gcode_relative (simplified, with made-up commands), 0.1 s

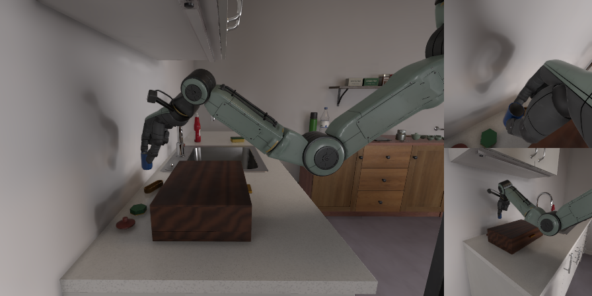R 864 -60 181, 35 5 -93, 57 -80 17, 12, tips 19 34 148, 21 77 150, 8 54 76, -14 51 67. Base. Camera 628 582 354, 3 -97 -23, -100 -3 0

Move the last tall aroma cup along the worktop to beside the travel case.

G91 G1 X-13.0 Y19.6 Z0.3 A0.1 B0.4 C-0.4 S0.0
